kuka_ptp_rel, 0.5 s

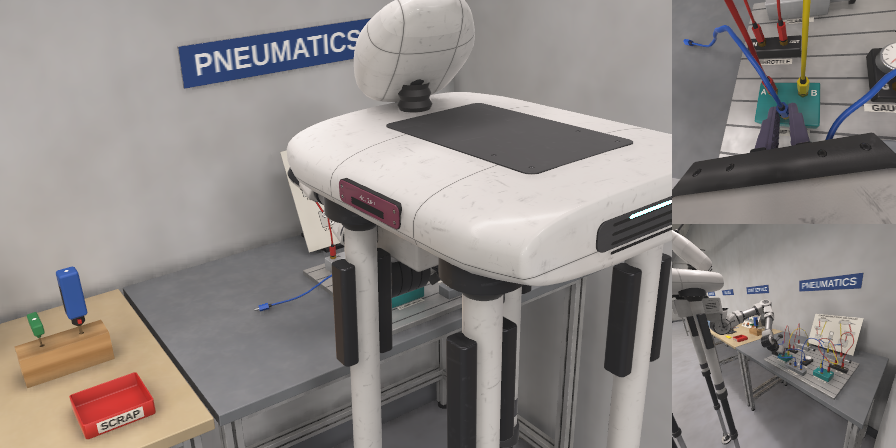R joints 1 106 113 136 117 103 27, 542 -249 70, 70 17 -70, 24 -97 0, 14. Torso joints 679. Base. Camera -717 677 892, 79 -47 -39, -53 -85 -6

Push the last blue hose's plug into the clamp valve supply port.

PTP_REL {A1 -0.59, A2 0.87, A3 -1.22, A4 0.65, A5 -1.02, A6 0.22, A7 0.31}
GRIP(0.4)
